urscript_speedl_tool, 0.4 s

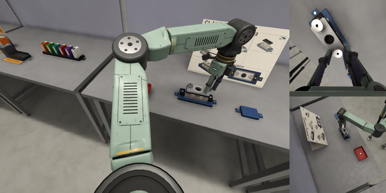R 306 407 436, 0 100 0, 79 0 61, 34. Camera 497, 0 73 68, 100 0 0

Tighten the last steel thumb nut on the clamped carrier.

speedl(in_tool([0.000, -0.001, 0.001, 0.00, 0.00, -1.72]), a=5)
rq_move(255)
